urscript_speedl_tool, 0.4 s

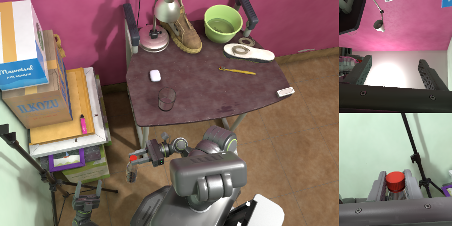R -27 1233 388, -94 -3 -33, -32 29 90, 29. L -212 1364 311, 18 -67 72, -89 -42 -17, 80. Camera 1980, 9 89 44, 99 -10 0

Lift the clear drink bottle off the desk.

speedl(in_tool([0.084, -0.028, 0.003, 0.00, 0.00, 0.00]), a=5) # right
rq_move(255) # right
speedl(in_tool([-0.054, 0.036, 0.060, 0.00, 0.00, 0.00]), a=5) # left
rq_move(70) # left
